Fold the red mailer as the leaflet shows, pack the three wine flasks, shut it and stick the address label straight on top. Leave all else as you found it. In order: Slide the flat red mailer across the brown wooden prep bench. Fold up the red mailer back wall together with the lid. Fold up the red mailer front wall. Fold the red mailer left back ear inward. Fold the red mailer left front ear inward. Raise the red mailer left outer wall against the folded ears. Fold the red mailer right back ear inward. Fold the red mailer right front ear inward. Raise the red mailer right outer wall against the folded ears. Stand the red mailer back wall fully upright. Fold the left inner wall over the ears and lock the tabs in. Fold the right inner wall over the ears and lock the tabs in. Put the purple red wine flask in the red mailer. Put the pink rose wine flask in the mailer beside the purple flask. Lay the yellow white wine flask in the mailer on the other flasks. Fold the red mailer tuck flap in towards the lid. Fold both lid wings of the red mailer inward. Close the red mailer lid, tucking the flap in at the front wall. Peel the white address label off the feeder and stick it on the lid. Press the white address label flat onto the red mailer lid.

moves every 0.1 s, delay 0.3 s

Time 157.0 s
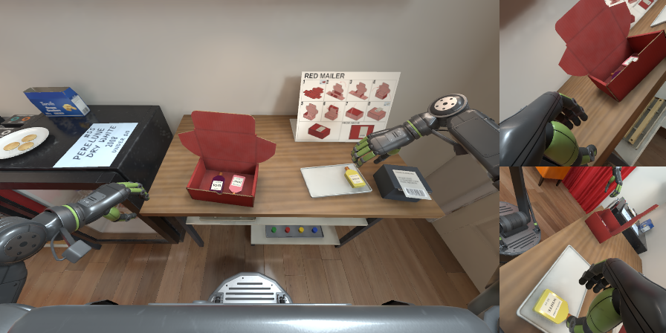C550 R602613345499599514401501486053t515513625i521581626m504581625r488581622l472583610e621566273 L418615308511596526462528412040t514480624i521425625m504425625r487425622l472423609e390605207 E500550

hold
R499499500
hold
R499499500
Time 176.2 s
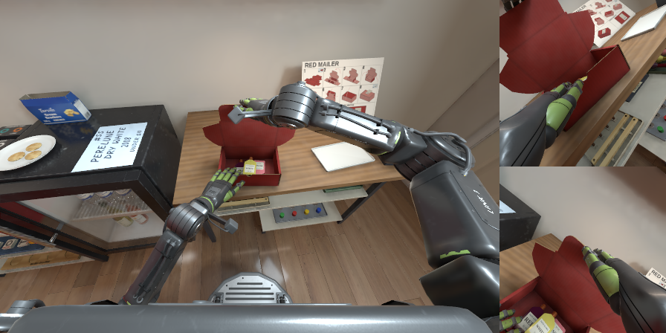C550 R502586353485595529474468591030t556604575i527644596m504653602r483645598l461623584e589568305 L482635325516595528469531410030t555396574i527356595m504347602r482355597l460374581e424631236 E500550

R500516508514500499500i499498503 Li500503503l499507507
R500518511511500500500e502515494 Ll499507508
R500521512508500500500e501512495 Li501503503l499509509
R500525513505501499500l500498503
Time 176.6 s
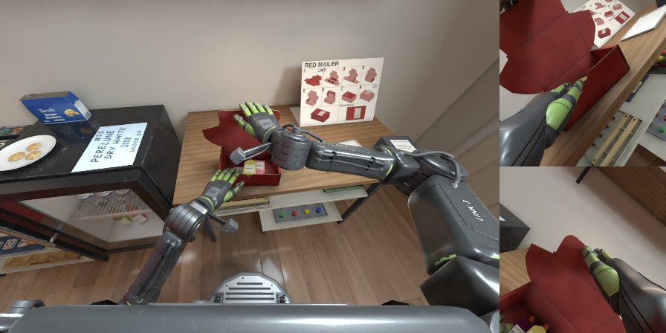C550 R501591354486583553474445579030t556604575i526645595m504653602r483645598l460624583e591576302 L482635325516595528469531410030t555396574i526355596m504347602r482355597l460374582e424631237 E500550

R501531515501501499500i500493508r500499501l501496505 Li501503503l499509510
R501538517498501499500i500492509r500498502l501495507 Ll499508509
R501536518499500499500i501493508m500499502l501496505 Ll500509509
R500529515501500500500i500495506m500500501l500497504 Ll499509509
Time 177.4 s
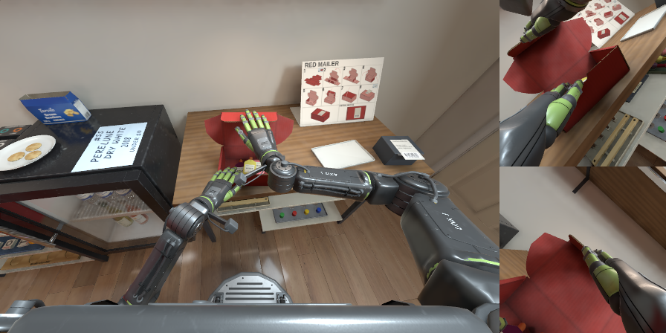C550 R501608364485572568474431567029t556604575i527642599m504654602r483644598l460622587e590588297 L482635325516595527468531410029t555396574i526357596m504347602r482355597l462379587e424631237 E500550

R500505502i499498502m500501499 Ll496506505
Rm500501499l500501498 Li502502503
Ri499498502m500501499r500497503l500502498 Ll495504504
R500495500497501499500m500501498l500500499 L497501498i502502503l495504503
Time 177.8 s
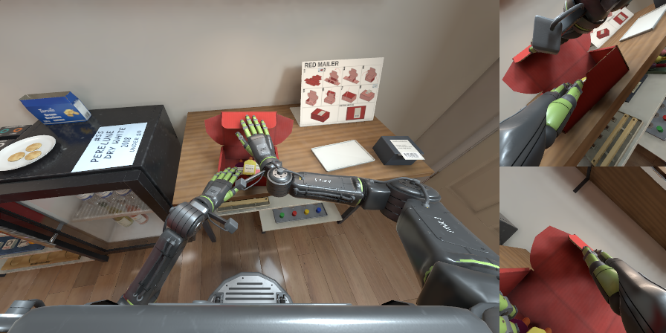C550 R501613365485569571474428565029t556604575i527642598m504653602r482645597l460622586e589590296 L482635325516595527468531411030t555396574i526357597m504347602r482355597l462380588e424631237 E500550

R501480494493501499500m500502497r500498501 L497491498i502505506l495504503
R501468490490500500500m500502498r500501498l500501498e506476509 L497482500497497498500i502506506
R502464488489500500500r500502498l500501498e506471510 L495476503496495494500i501506506l496501501
R509464485489500500500i500502498l500502497e510471506 L493476506496493491500i499498498l499498498
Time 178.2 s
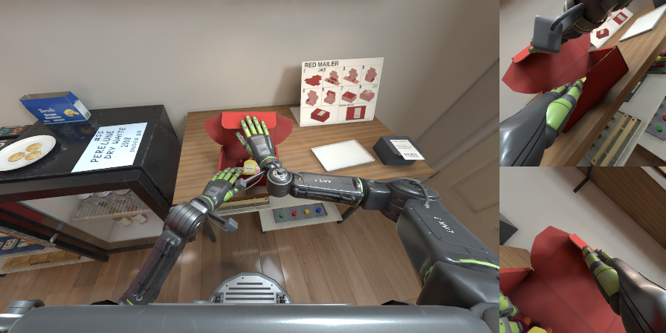C550 R501611365486571569474430566029t556604575i527642598m504654602r483644599l460622587e589588297 L482634325516595526468530410030t555396574i527356597m504347602r482355597l461380588e424631238 E500550

R521465483487500500500m500499501e520469499 L491479507495491490500i498495494l503496496e507501515
R528470484485501502500l499502497e524471493 L490481508494490489500i498496495l503496496e500499517
R526475490485503507500m500498502e521478491 L491482509495489488500i499500499l503497497e498497517
R520482496487505511500i500501499e516487492 L490483509495489488500i500501500e499498515
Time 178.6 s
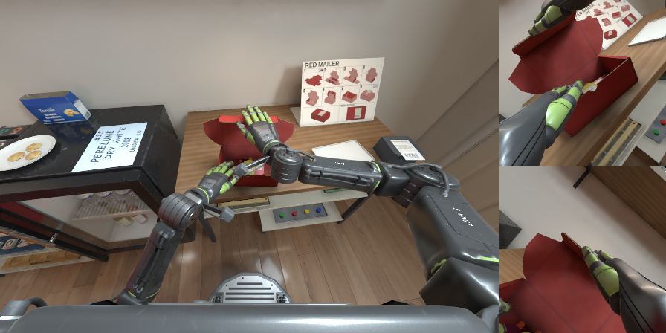C550 R505596358486581557474442577030t556603575i526642598m504656599r483645597l461621588e596575299 L480625326523595522478527406028t555396574i528360601m504347602r482355597l457381589e428631244 E500550

R513487500489507513500 L489483509494490488500i501497496e497497516
R510490503490508513500 L489483509494490488500e498496517
R509492504490508513500 L489484509494489489500e503497515
R509493504491508514500 L490484509494489488500i500496495e505498515
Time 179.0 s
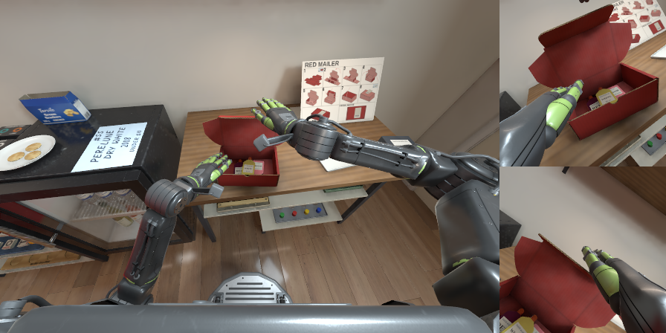C550 R515587354478589540485456589030t556603575i526643597m504653602r483645597l460621588e603568295 L476618331536591519498521402027t555396574i526362603m504347602r482355597l460378585e426630252 E500550

R510492504491508514500 L491483509495490488500e500496516
R510492504491508514500 L491483510495490488500e498495517
R509492504491508514500 L491484511494490488500e500494518
R508493504491508514500 L492485512494490488500e498493519
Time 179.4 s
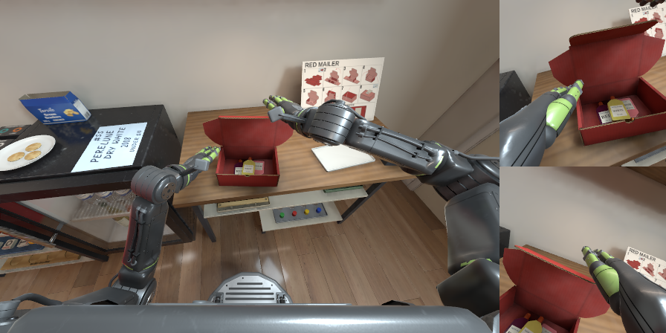C550 R518584356463588531504469595030t556603575i526644597m504653602r483645597l460621588e605568293 L472611335550585517517510402028t555396574i526360601m504347602r482355597l460377585e427629258 E500550

R508493503491508514500 L494484514494491488500i500501500e495491519
R509493503491508514500 L495484516494491487500i500497496e494490519
R509492504491508514500 L496485517494491487500e498491518
R508494504491508514500 L497486517494491487500e502492518
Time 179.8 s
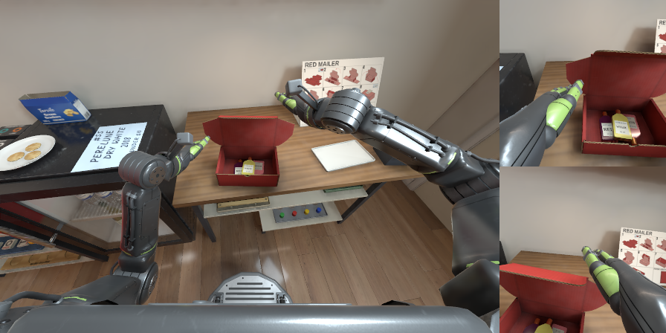C550 R522580358448582524522485596030t556603575i526644597m504653602r483645597l460621588e608569290 L469604341562577518532496405028t555396574i526359601m504347602r482355597l460377585e426625266 E500550

R508495505492508514500 L498485518495492487500e500491518
R508497506492508514500 L498485519495492487500i500501500e500491518
R507498508492508514500 L498485519494491486500i501497496e503491517
R506500510492508514500 L498485519494491486500e502490516
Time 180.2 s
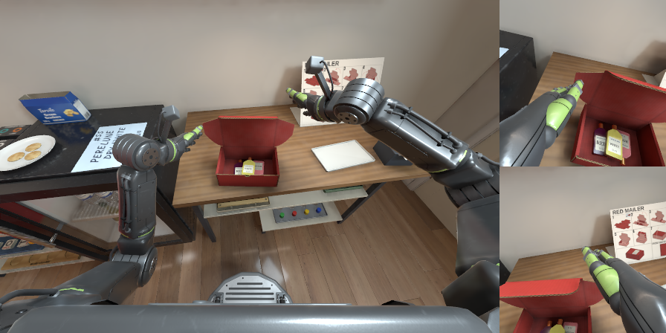C550 R525578360434572521535504594030t556603575i526644597m504653602r483645597l460621588e609570288 L468597349573565520542480412028t555396574i526359601m504347602r482355597l460377585e426622274 E500550

R505502512492509513500 L498485518494492487500e498489515
R504506514492509513500 L498486518494492487500e495488514
R503508516493509514500 L498486519495491487500e498489514
R502509517493510514500 L499487521495491487500i500501500e506491514
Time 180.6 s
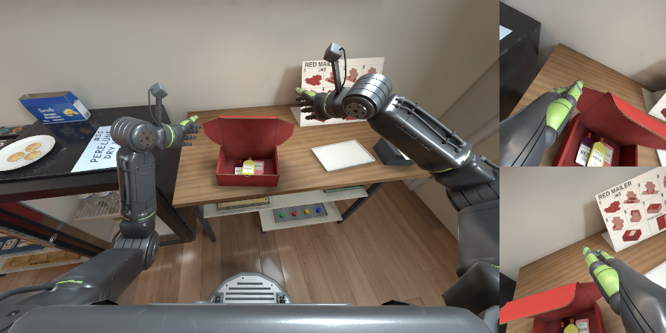C550 R528577364422559522543524587030t556603575i526644597m504653602r483645597l460621588e609572287 L468590358583551525547462420028t555396574i526359601m504347602r482355597l461377585e426617282 E500550

R502510518493510514500 L500488524495492488500i500497496e504489515
R502510518493510514500 L502493528496494491500e499486515
R502511518493510514500 L504501533498497495500e502487514
R501508514494508511500 L504504528
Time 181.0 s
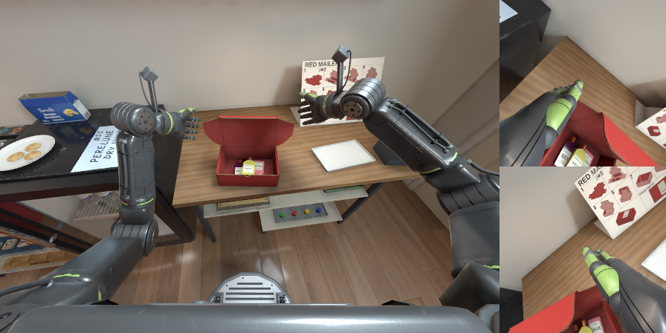C550 R529580372415544528548543576030t556603575i526644597m504653602r483645597l460621588e607577288 L468584368588536532547446430027t555396574i526361602m504347602r482355597l461377585e427612288 E500550

R501503507497504505500 L502502514i500501500
Li500498497
hold
hold
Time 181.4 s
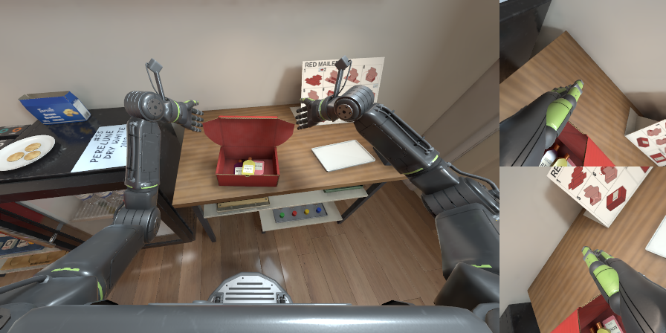C550 R530584379412532536548559565030t556603575i526644597m504653602r483645597l460621588e604580289 L470585380589532534546441434028t555396574i526359600m504347602r482355597l461377585e428608292 E500550

R499499499500500500500 Li501496495
hold
R498499499
R498499499
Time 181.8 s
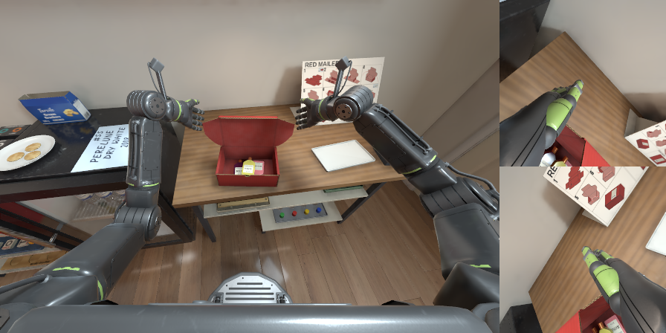C550 R530584380412532536548559565030t556603575i526644597m504653602r483645597l460621588e604580289 L470584380588532534547441434028t555396574i526360601m504347602r482355597l461377585e428608293 E500550

Li500501500
Li500497496
Rl500500499
hold
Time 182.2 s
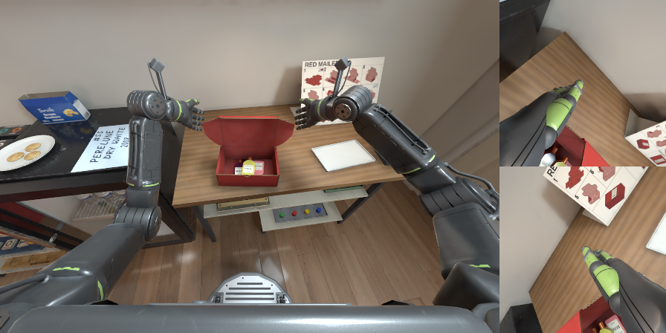C550 R530585380412532536548559565030t556603575i526644597m504653602r483645597l460621587e604580289 L470585380588532534547441434028t555396574i527359600m504347602r482355597l461377585e428608292 E500550

Rl500500499 B494504496
Rl500503496 Li500501500 B484510491
Li500497497 B478513488
B482510491
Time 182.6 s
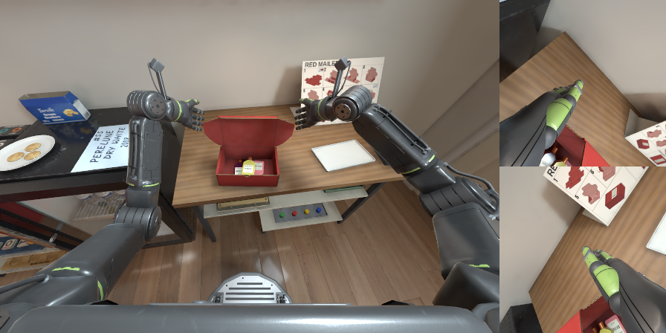C550 R530585380412532536548559565030t556603575i526644597m504653602r483645597l461620589e603580288 L470585380588532534547441434028t555396574i526359600m504347602r482355597l461377585e427608292 E500550

hold
Li500500499
Li500500499
Li501500500
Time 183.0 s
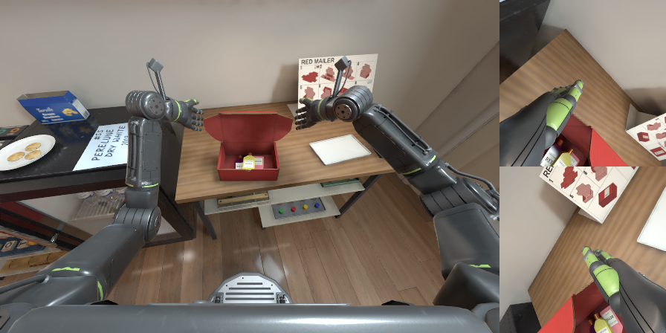C550 R530583380412532536548558566030t556603575i526644597m504653602r483645597l461620588e605581291 L470584380588531534547441434029t555396574i526358599m504347602r482355597l461377585e429608294 E500550

Rl499502497 Li501497496
hold
Li499500500
Li500501500
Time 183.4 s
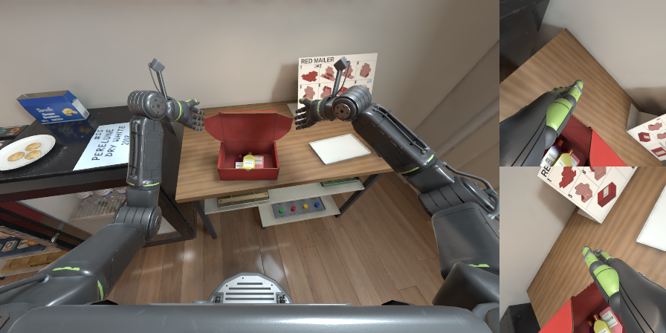C551 R530585380412532536548560565030t556603575i526644597m504653602r483645597l461621588e603580288 L470585380588532534547441434028t555396574i527359601m504347602r482355597l461377585e427608291 E500550

Li500497496
hold
Re497504501
Re492513501
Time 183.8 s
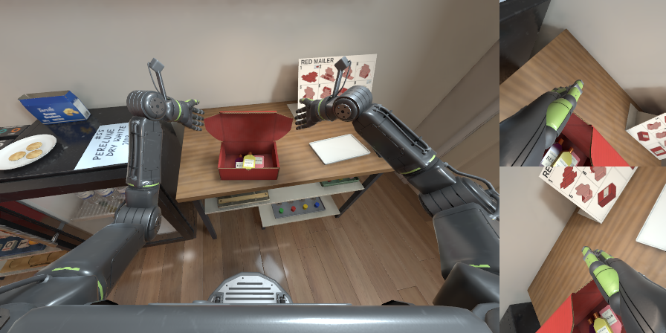C550 R530585380412532536548559565030t556603575i526644597m504653602r483645597l461620589e604580289 L470585380588532534547441434027t555396574i526361603m504347602r482355597l461377585e428608293 E500550

Re486521501
Re482524501
Re481523501
Re479522501
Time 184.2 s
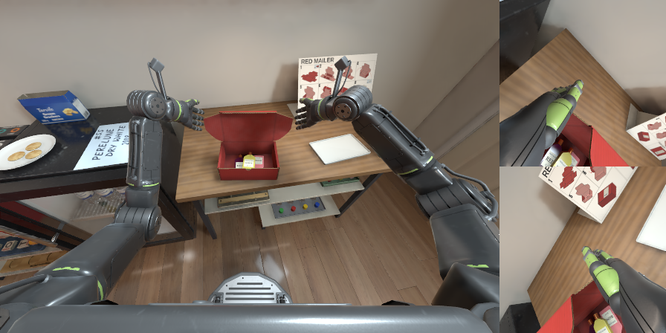C550 R530584380412532536548559565030t556603575i526644597m504653602r483645597l461620589e601585289 L470584380588532534547441434028t555396574i526360601m504347602r482355597l461377585e428608292 E500550

Re478521501
Re483515501
hold
hold
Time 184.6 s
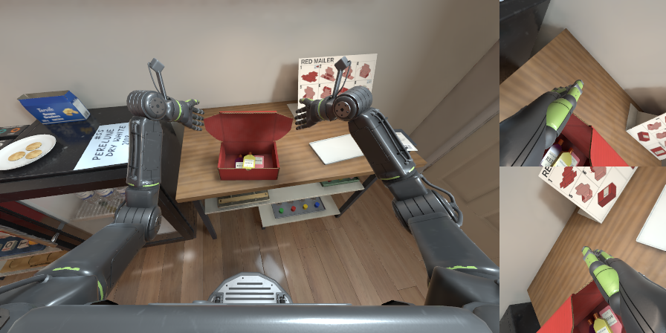C550 R530585380412532536548559565030t556603575i526644597m504653602r483645597l461620588e592595290 L470585380588532534547441434028t555396574i526359601m504347602r482355597l461377585e428608292 E500550

R500499499
hold
Li500501500
R498499504 L501499505i501497496e497496503
R495500512499500500500 L502500513e493490507
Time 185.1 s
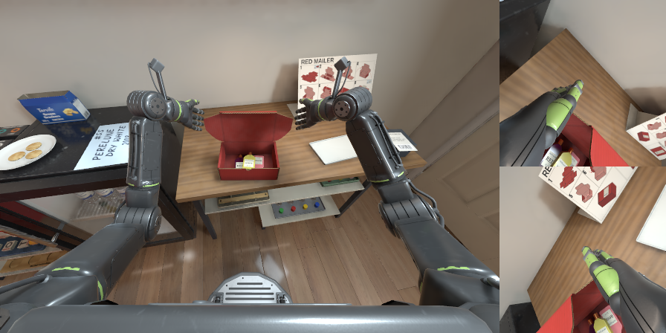C550 R530585380412532536548559565030t556603575i526644597m504653602r483645597l461621588e590597290 L470585380588532534547441434028t555396574i526359601m504347602r482355597l461377585e428608292 E500550

R492501517 L502501518499500500500e495488510
R492501518 L502501518e501489510
R493500512 L503500510i500497496
R494498502500500500500 L505499499500500499500i500501500
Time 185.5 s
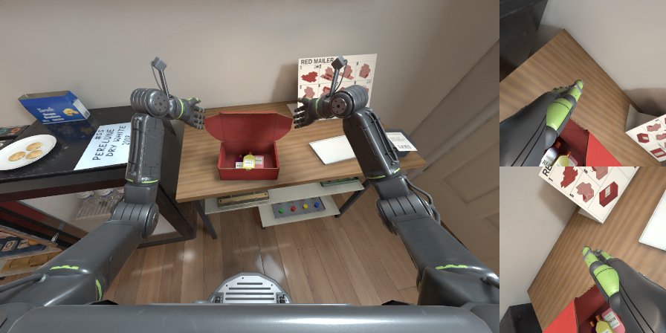C550 R528585385412532535548560565030t556603575i526644597m504653602r483645597l461621588e587595293 L471585386588532534547441434028t555396574i527359601m504347602r482355597l461377585e426604295 E500550

R494499492 L506499490i500497496
R493498484 L507498484
R491498481l500502497 L509498483
R488498481 L512499483
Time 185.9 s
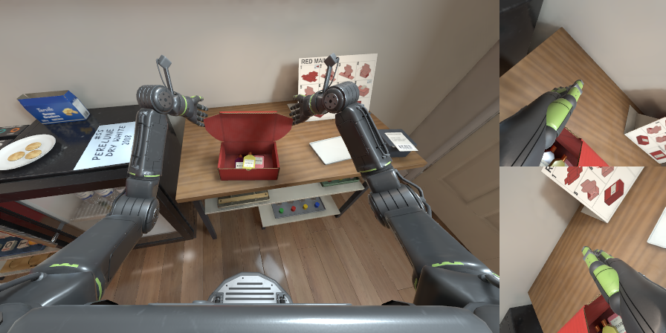C550 R525585387412532535548560564030t556603575i526644597m504653602r483645597l461621588e585595294 L473586387589532534546440435027t555396574i526361602m504347602r482355597l461377585e427604295 E500550

R484498483500500501500l499500498 L516498484l499501502
R480499485l499499500 L519498486i500501500e503503498
R477498487l500496503 L522498488499501498500i500497496l500504506e498500500
R479500491l499496503 L521500491r499501501l501506508e499500500
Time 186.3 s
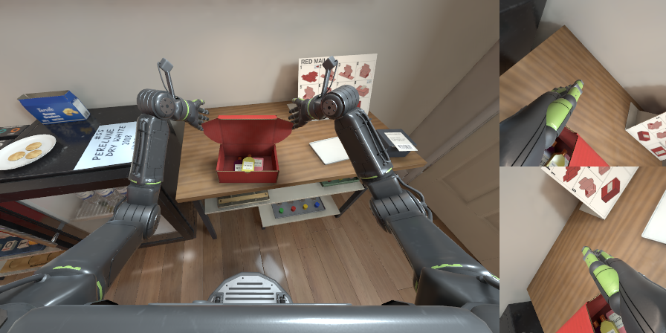C550 R523585380413534536549559564030t556603575i526644597m504653602r483645597l460626582e586597293 L475585380588533534548441435028t555396574i526359600m504347602r483355597l459372577e428607293 E500550

R482500495499500502500l499499499 L518501495l500505506
R483500497l498500497 L516500497l500504504
R484498497499500501500l499502495 L515498498i500501500l500502502
R486497497l499501495 L515497497499500499500i501497496e504496504
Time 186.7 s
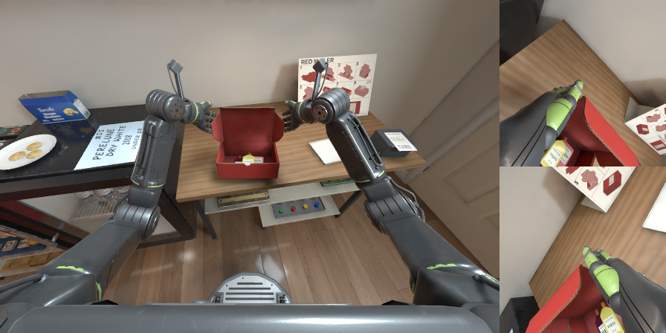C550 R513585376413533536549560564030t556603575i526644597m504653602r483645597l460621587e582598294 L484585376588533534547440436028t555396574i526359600m504347602r482355598l460379588e428607294 E500550

R489498497 L510497497l500500499e500495504
Rl501499502 L505498498l500499498
R497498498r500499501l501498504 Li500498496l500499497
Rr499498503l501497505 Ll500498497
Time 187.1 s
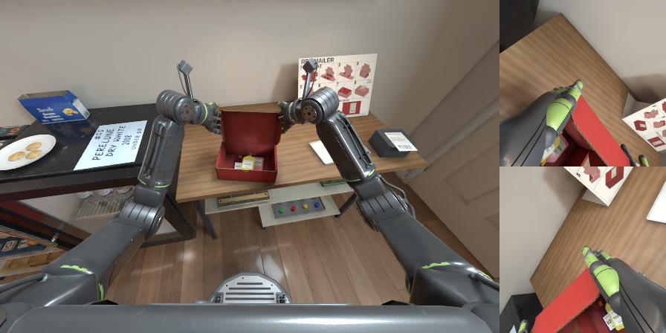C550 R509585375413534535549561563030t556603575i526644597m504653602r483646596l458625579e579598295 L489585375588533533547439437029t555396574i527358599m504347602r482356598l460381590e429606294 E500550

Rr499498502l502497505 Li500498496l500498496
Rl502497505 Li500498496l500497495
Rr499497503 Li500499496l500497494
Rl502497504 Ll500496493
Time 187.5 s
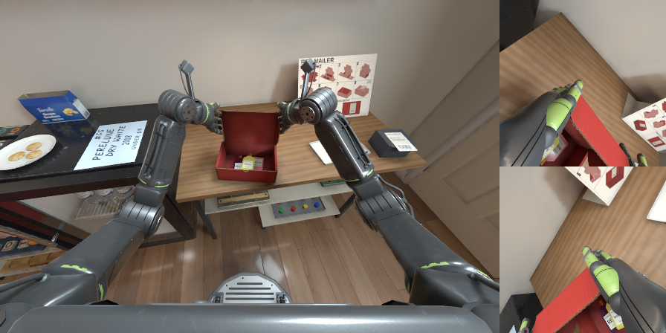C550 R509585375413534536549560563030t556603575i526644597m504653602r482647595l459625581e578598295 L489585376588533534547439436029t555396574i527357598m504347602r482355597l460380589e429606295 E500550

Rr500498502l501499501 Li500500498m500500501l499497494
Rr500499500l501499502 Li500501501l499496493
Li500500502r500503504l499499496
Rr500500499l501498503 Lm500502502r500504505l500501502
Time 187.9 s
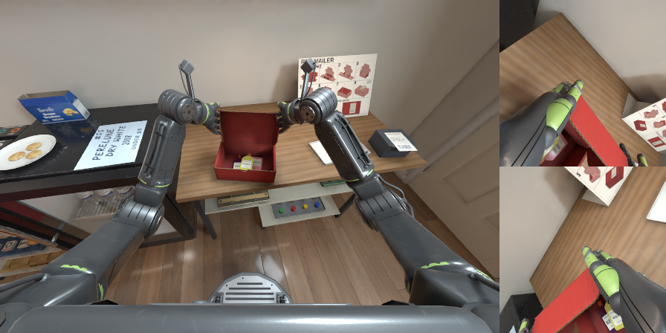C550 R509585375413534536549560563030t556603575i526644597m504653602r482644599l460623584e578598295 L489585376588533534547439436030t555396574i527356594m504346601r482352594l460375581e429606295 E500550

Rr500500499 Li500500501r500505506l500502505
R497498499r500500498 Lr500505507l500502505
R495498500500503502500r500501497 L501499497500502499500r501506507l500502504
R493497501500508502500r499502496 L499499495500504499500r501507507
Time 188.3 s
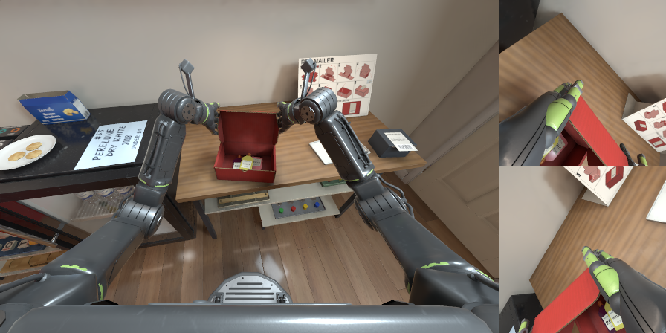C550 R509585375413534536549560563030t556603575i526644597m504653602r482644599l460623585e578598295 L489585376588534534548439437030t555396574i527356596m504346601r482352594l459374580e429606295 E500550

R492497501500509501500r499502495l501498503 L499499495500504498500m500502502l501502503
R492497501500509501500r500502495 L499499495500504498500r500506507l501502503
R494498500501506501500r500502495l501497503 Ll500501501
Rr499503493l502495505 Lr499506507
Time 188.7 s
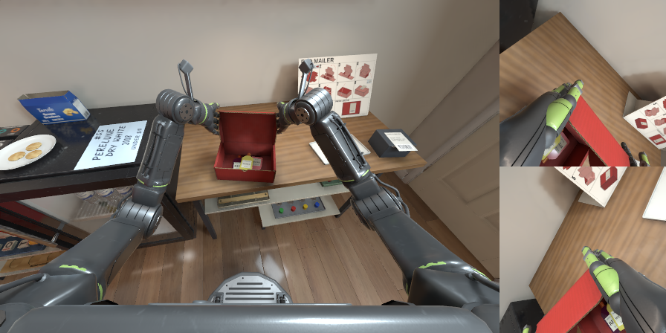C550 R508585376417534544555561557030t556603575i526644597m504653602r482646597l460624584e575599296 L488585374589534531546439435030t555396574i527356597m505347602r483354596l460376584e428606294 E500550

Rl501496504 L503498498m499500500
Rr499501497l501498502
Rr500499503 Lm500499499
R499498498501499501500r501498505 L501499497501501499500r500505505
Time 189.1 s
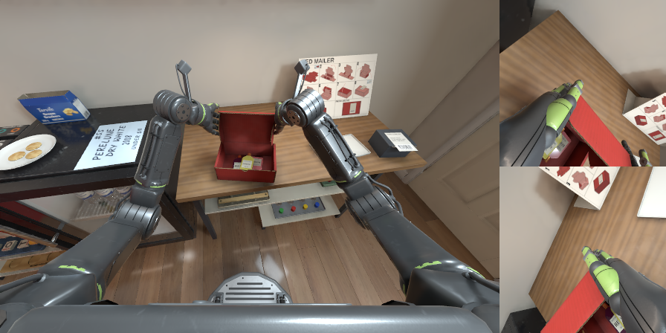C550 R507585377419534548558561555030t556603575i526644597m504653602r482649591l460622586e573599297 L488585374590534529544439434029t555396574i527356597m504348603r483355598l460377585e428606294 E500550

R499501491506499500500r501499502 L501503490506501499500
R498505482511498499500r501495506l501498502 L501507482512500499500
R498506477514498499500r501494507 L502509478514500498500
R498506477515498499500r500495506e515518477 L502510478514501498500r499505505
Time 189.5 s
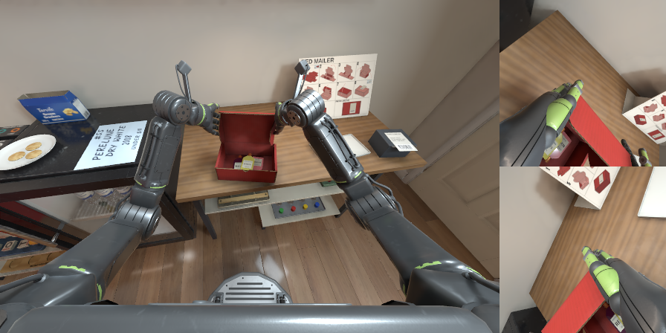C550 R507585375419532549558559557030t556603575i526644597m504654602r482649592l460623585e574600295 L488586372590532530544442432030t555396574i527356597m504347602r483355598l460377585e427608292 E500550

R498507478514498499500l500498502 L502511479515501499500r498505505
R497509479514498500500r500495506 L502513480514501498500
R496511479514498500500l500498502 L501514480514501498500r497505505
R496513479514498499500r499494507 L500515481513501498500e492516463
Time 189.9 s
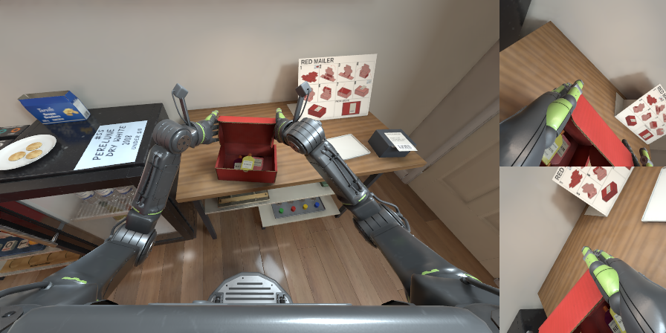C550 R506588367419525553558543569030t556603575i526644597m504654602r483647594l461622586e580608286 L488590364590524536544458420030t555396574i527356597m504347602r484355598l460377585e423618278 E500550

R497513480513497499500l499498502 L500516482512502499500r496505505e488511466
R498513481512496498500r498494507 L498516483511505501500e484505471
R500513482508492496500r498494507l499498502 L495514484508509504500r495505506e471495481
R503512483504487494500r498494507 L493513486505512506500e459484493
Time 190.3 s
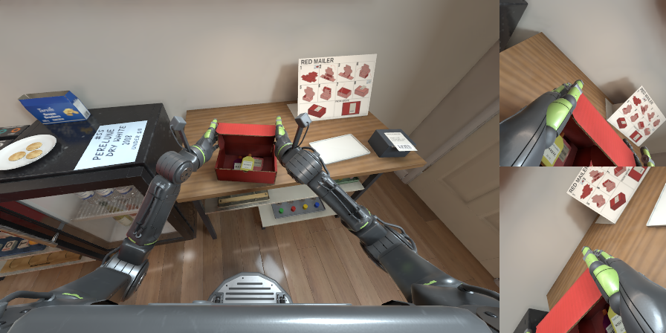C550 R506593359418516555557526578030t556603575i526644597m504653602r483646596l461621586e584616274 L487595357591515540542475413030t555396574i527356597m504347602r484355597l460377585e419625263 E500550

R504512484502485492500 L492512488503514508500e454476500
R505512484502485491500r497495505 L491510489503515509500r497504504
R506511486501485490500r497494505l500500501 L491509490502515510500r498504504
R506510488500485489500r497495505l500502498 L492508491502515510500
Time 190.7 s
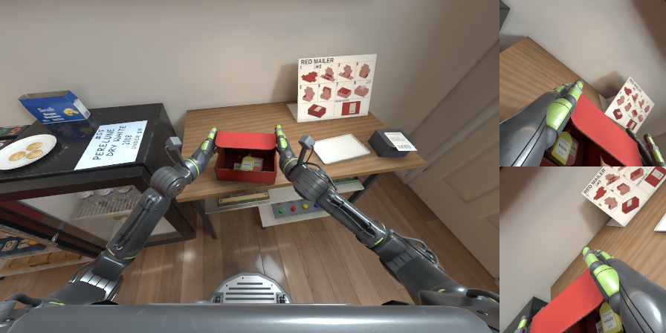C550 R507598351413521544547512587030t556603575i526644597m504653602r484645598l460621587e595612268 L484601351594521527530488405030t555396574i527356597m505347602r482356599l460377585e404619259 E500550

R507509489500485489500r496496504l500503497 L492506493502515511500
R508509490500485489500 L491506494502514511500r500503503
R508508492500485489500r496496504 L491505495503514511500r501503503
R508507494500485489500r496496504e519459511 L492504497503514511500
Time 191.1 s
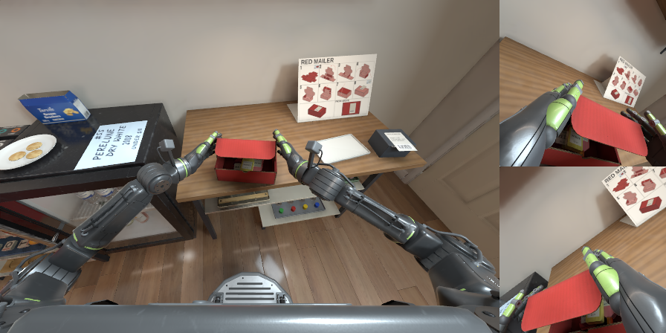C550 R510603345410535525528504596030t556603575i526644597m504653602r484644598l460622586e608600268 L480606346593536507509495401030t555396574i526356597m505346601r480357600l460377585e388604263 E500550

R508506495500485488500e515459512 L492504498503514511500m499501501r502501501
R508505496500485488500e511461512 L492504498502515511500r502500500
R508504497501485489500 L491503498502515511500
R508503498501485489500r501497503 L491501500503515511500m499502503r501499499
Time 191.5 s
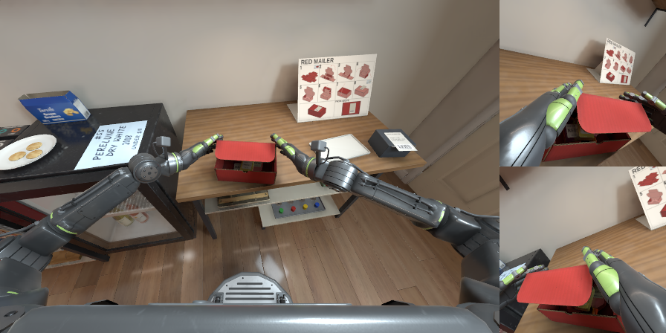C550 R514607342414551506507500600030t556603575i526644597m504653602r480644598l460623585e616584272 L476609345585551491489500401030t555396574i527356597m505346601r481359602l460377585e382593268 E500550

R507502499501485488500 L492501501503515511500m498503504r501497497
R507503499501485488500r502498502 L492500502503515511500r500496496
R506502499501485488500r503499502 L492500502503515511500
R506501500501484488500 L493499503503515512500m500503504
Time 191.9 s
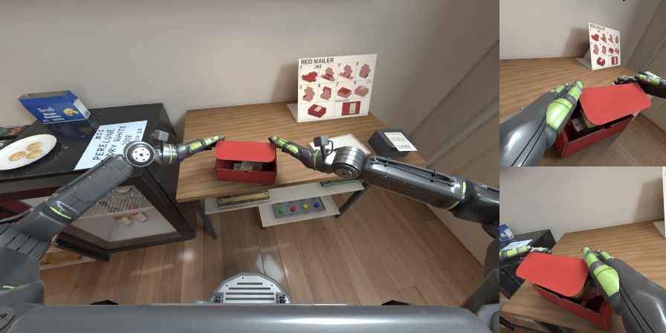C550 R519609341425565490486499599030t556603575i526644597m504653602r479642600l460623585e619569277 L471611345572565476468501405031t555396574i527356596m504345600r482358601l460377585e382590273 E500550

R505501500501484488500r503500500 L493499503503514512500m501504504
R505499500501485489500r503499501 L493499503503514511500m501503504r501500500
R504492502501489493500r504500500 L494499503503515511500r501500500
R502485502501494497500r504501499 L494499503503515511500m502504504r502500499
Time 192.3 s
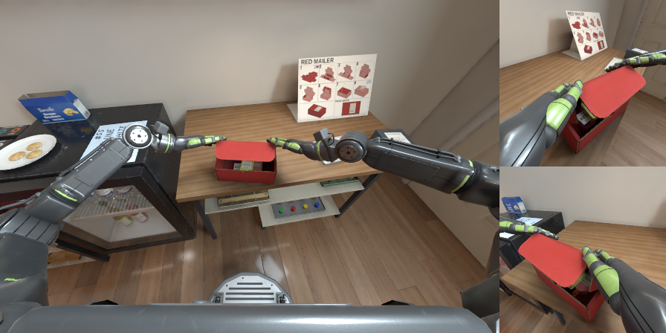C550 R523611342441578478465501594030t556603575i526644597m504654602r480643600l460623585e617564280 L466611346553578467449499414030t555396574i527356597m503346601r481356598l460377585e385587280 E500550

R499481494507496498500r505503497 L495499503503514511500m502503504r502499498
R497482482513495497500r502502497 L495500503503514511500r502498497
R494486477516495496500r499502498 L495499503503514512500i500502502m501504504r502499498
R491493477516495496500 L495498504502513511500m501507506r501499499
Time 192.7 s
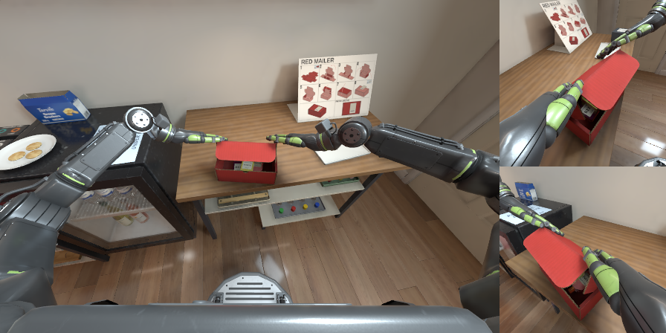C550 R525606341450583476456499590030t556603575i526644597m504654602r484643599l460623585e617561280 L462611348533586463433494426031t556397574i527355596m504346601r482356598l460377585e390583286 E500550

R487501478516495496500 L497500503501508507500m501505505r499500500
R484506480517495496500 L499501501500503503500m500501501r499500501
R482508481517495496500 Li500501501
R482509481517496496500 Lm499500500
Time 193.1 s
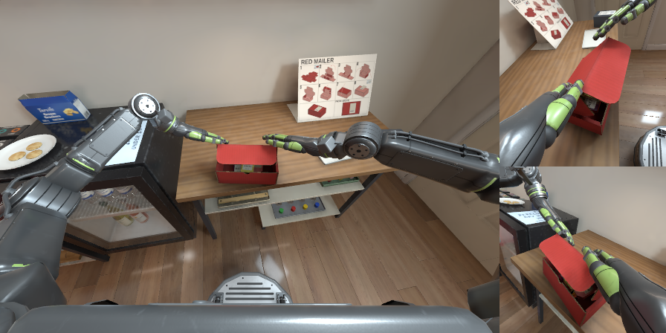C550 R521603333457590494449481584030t556603575i526644597m504654602r483645597l460623585e620561276 L459610350515591462422487438028t556396574i527357597m505349604r483355596l460377585e393580293 E500550

R482512482517496496500 Lt502500500
R483515484517495496500 Lm499500500
R482517486517495496500e490526504 Lt499500500m499500500
R482518487516496496500 Lt499500500m499500500
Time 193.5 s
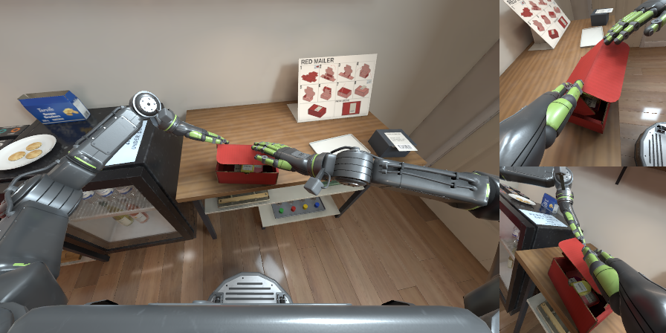C550 R514608326462591515442464573030t556603575i526644597m504653602r483645597l460623585e619569277 L459610350514591462422487439029t556396574i527356596m505348603r483355597l460377585e394580293 E500550

R489511492510498498500 Li499502502
R497503497504499499500 Lt499500501
Lt501500501i499502503m500500499
Li500503504
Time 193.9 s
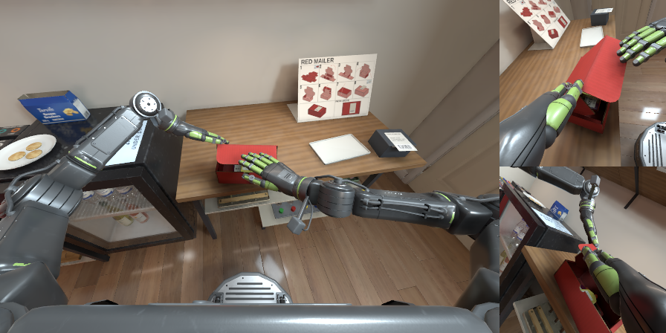C550 R507614321466588532436453561030t556603575i526644597m504653602r483645597l460623585e615579278 L459610350514591462422487439029t556396574i527356596m504347603r483355597l460377585e394580293 E500550

Lt499500500i500502503
Lt500500501
Lt499500500m500500501
R501499499 Li500502502
